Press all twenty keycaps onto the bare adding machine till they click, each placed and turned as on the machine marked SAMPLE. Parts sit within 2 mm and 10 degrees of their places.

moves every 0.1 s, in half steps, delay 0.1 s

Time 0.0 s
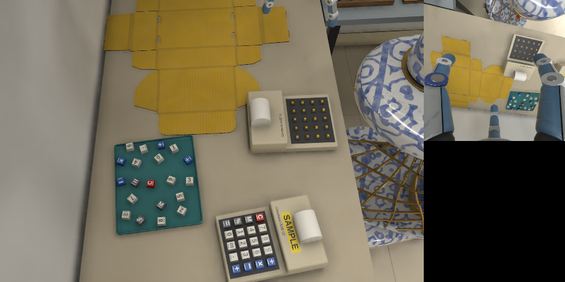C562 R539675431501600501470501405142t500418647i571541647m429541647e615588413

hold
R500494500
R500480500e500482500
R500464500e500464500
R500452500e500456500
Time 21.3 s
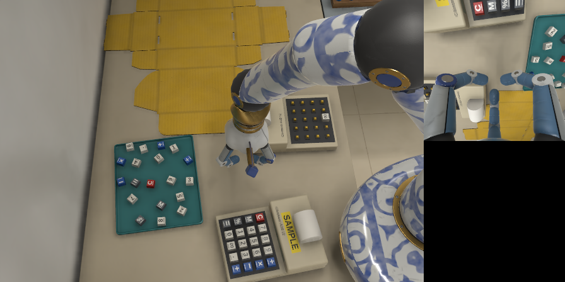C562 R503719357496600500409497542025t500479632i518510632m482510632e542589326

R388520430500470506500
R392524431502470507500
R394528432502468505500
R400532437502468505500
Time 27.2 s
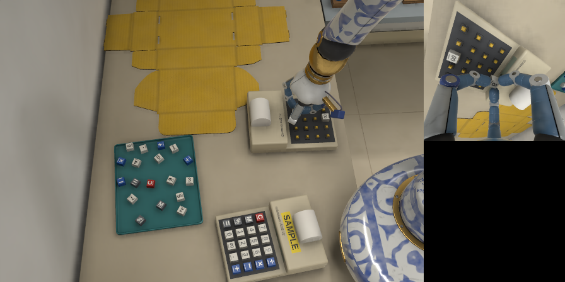C562 R539729392481598498402481496017t500484632i515508632m485508633e567592366

Re504508512
R500502500
hold
hold
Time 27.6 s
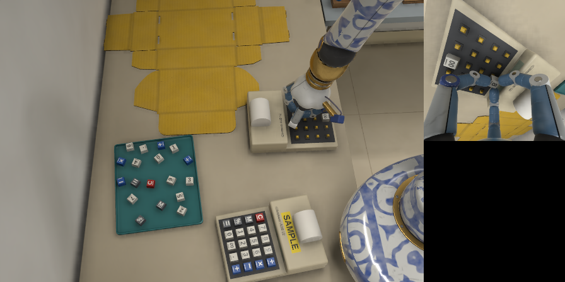C562 R540733393480598499402480496017t500484632i515508632m485508633e568595370

R498502499
R498506499
R498512499
R500514500
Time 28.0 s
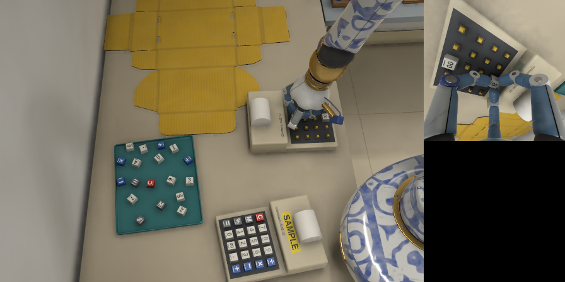C562 R539734393480598499402480496017t500484632i515508632m485508633e568595370

R500510500
R500506500
hold
hold
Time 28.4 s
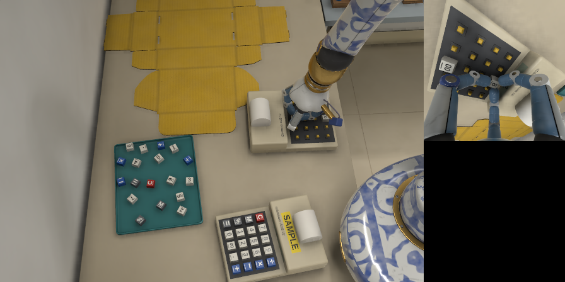C562 R539736393480598499402480496017t500484632i514508632m485508633e568597372

hold
Rt500501500i497499499m504499498
Rt500499500i500499500m501500500
Ri501501500m499500500
Rt500498500i502501500m498501500
Rt500498500
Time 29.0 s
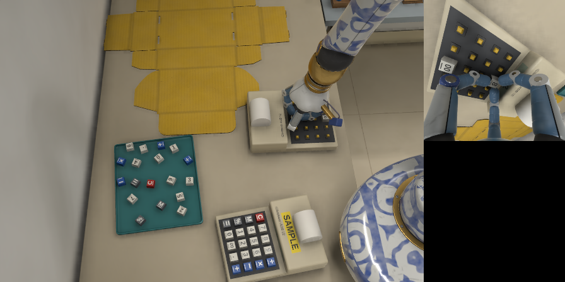C562 R539736393480598499402480496017t500484632i515508632m485508633e568597373

Rt500498500
R500496500i501501500
R500490500
R500488500
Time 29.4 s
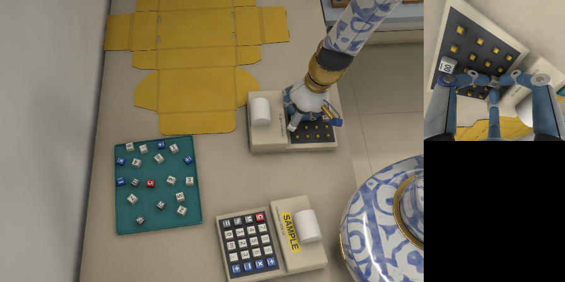C562 R539736393480598499402480496021t500481632i516509633m484509633e568597372

Rt500499501
hold
hold
R500500500500500494500t500505500i496498500m505498500
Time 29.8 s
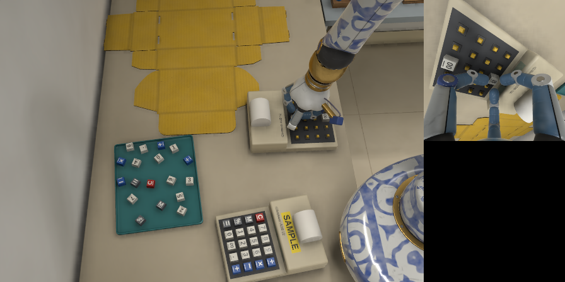C562 R539734393480598499402480496022t500481633i517510632m483509633e568596371

R500500500500500483500
R496500500501500477500t500505500i496498500m505498500
R496502500501502475500t500504500i496497500m505497500
R497504501502502479500t500504500i496497500
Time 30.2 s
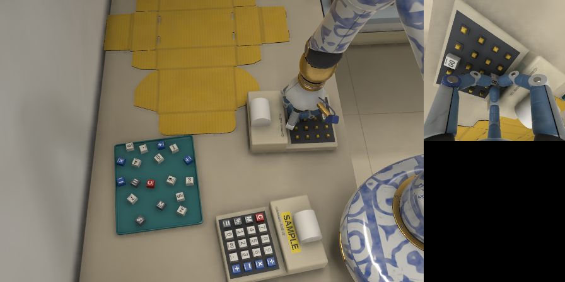C562 R539734393492600499400492496013t500486633i513508633m488507633e557596365

R498508499503500488500t500504500i496497500
R500510500t500502499i497499498m503498498
Ri499500500m501499500
R500500500t500502499i497499498m503498498
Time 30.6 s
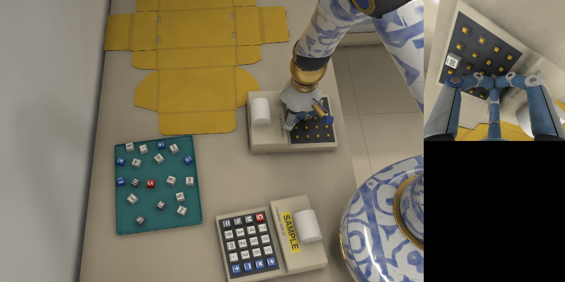C562 R540736393500600500400500496003t500490632i509505632m492505632e547598360

Rt500503498i495497497m505497497
hold
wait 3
R500498500t500498501i502501501m497502501
R501486498t500492501i507504501m492505501
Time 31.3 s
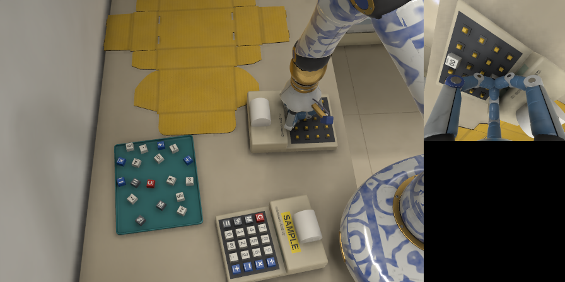C562 R539736393500600500400500496001t500491631i507504631m493504631e547598359

R499472497500502500500t500488502i510506501m489507501
R491452494500510500500t500491501i509505501
R480434490500520500500
R458426477500536500500
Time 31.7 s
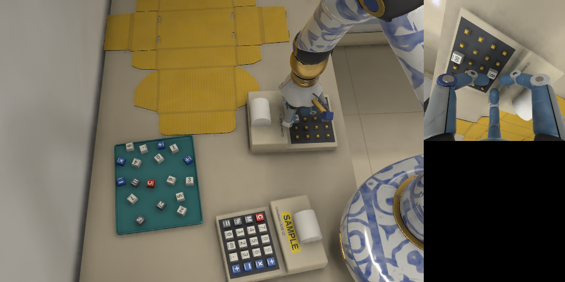C562 R538728392500600501400500501023t500480633i517509632m484510632e548594355

R433430463498550499500
R412448450498556499500
R402468444498556499500
R399488440500556500500
